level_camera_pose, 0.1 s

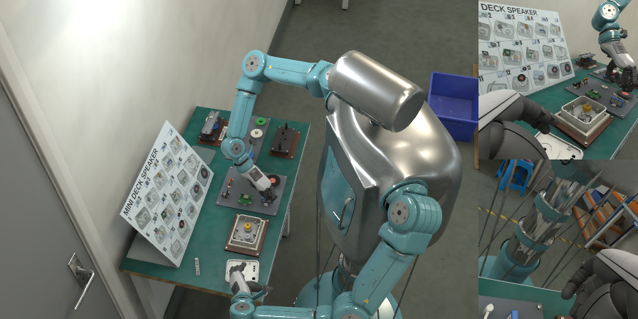R 0 1491 1148, 8 99 6, 67 -1 -74, 27, tips 16 17 106, 16 76 108, 6 43 74. L -33 1440 795, 52 67 53, 71 0 -70, 96, tips 15 12 123, 21 -106 124, 4 -106 125. Base. Camera 2367, -4 75 66, 100 6 0
R500873537508599506567499426027t500500500i500500500m500500500 L492860449552567553571500430096t500500500i500500500m500500500 B500500500

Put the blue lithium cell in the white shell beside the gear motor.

R501873538506600506579499438028
